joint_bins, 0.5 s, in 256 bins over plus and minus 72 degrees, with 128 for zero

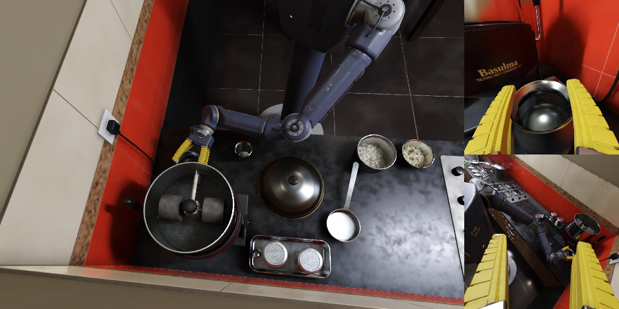R joints 12 115 30 127 -29 60 -61, 320 -211 649, 24 84 -49, 97 -18 17, 110. L joints 59 2 -87 71 9 -101 -52, 785 -33 120, 96 24 -16, 24 -97 -1, 86. Camera 892 401 1157, -24 -29 -93, -66 75 -7

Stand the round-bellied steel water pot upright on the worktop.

128 128 128 128 128 128 128 255 127 127 127 126 127 129 130 178
